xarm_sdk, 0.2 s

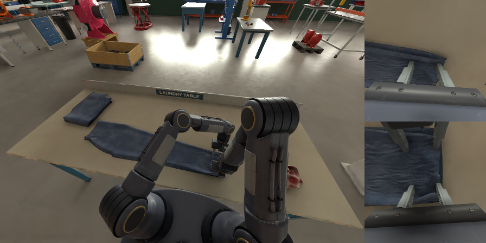R 347 -143 839, 20 0 -98, 0 -100 0, 49. L 441 -141 839, -31 0 -95, -1 -100 0, 50. Base. Head 11 49. Camera 49 15 1582, 65 13 -75, 20 -98 0
right.set_servo_cartesian([346.8, -142.5, 839.2, 179.8, -11.7, 0.0])
right.set_gripper_position(376)
left.set_servo_cartesian([441.2, -141.4, 839.4, 179.8, 18.2, -0.5])
left.set_gripper_position(383)
base.move(0.0, 0.0, 0.0)
head.move(11.4, 48.7)

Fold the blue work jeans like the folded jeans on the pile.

right.set_servo_cartesian([347.0, -142.3, 836.9, 179.8, -11.7, 0.0])
right.set_gripper_position(372)
left.set_servo_cartesian([439.9, -141.2, 835.8, 179.9, 18.3, -0.5])
left.set_gripper_position(377)
base.move(0.0, -0.2, 0.0)
